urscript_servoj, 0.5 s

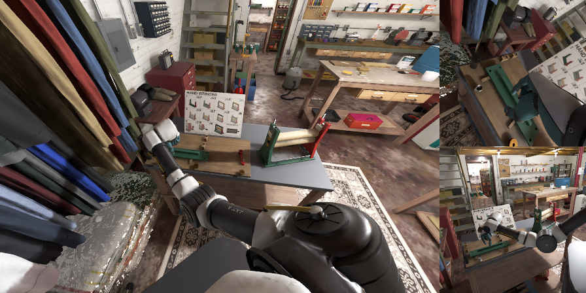R joints 44 -12 65 -22 -76 19, 650 -155 109, -6 -1 -100, 96 -26 -6, 17, tips 15 24 124, 15 70 125, 6 44 74, -10 40 66, -22 39 60. Torso joints 346. Base. Head -35 43. Camera 79 -49 674, 57 -41 -71, -57 -82 2
servoj([0.7628, -0.2113, 1.1344, -0.3842, -1.3190, 0.3393])
rq_move(209)
set_thumb([0.015, 0.024, 0.124])
set_index([0.015, 0.070, 0.125])
set_middle([0.006, 0.044, 0.074])
set_ring([-0.010, 0.040, 0.066])
set_little([-0.022, 0.039, 0.060])
set_torso([0.346])
set_base([0.000, 0.000, 0.0000])
set_head([-0.6067, 0.7585])

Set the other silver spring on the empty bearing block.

servoj([0.7615, -0.2111, 1.1364, -0.3834, -1.3188, 0.3392])
rq_move(208)
set_thumb([0.015, 0.025, 0.124])
set_middle([0.006, 0.044, 0.073])
set_base([-0.001, -0.001, 0.1418])
set_head([-0.6057, 0.7588])
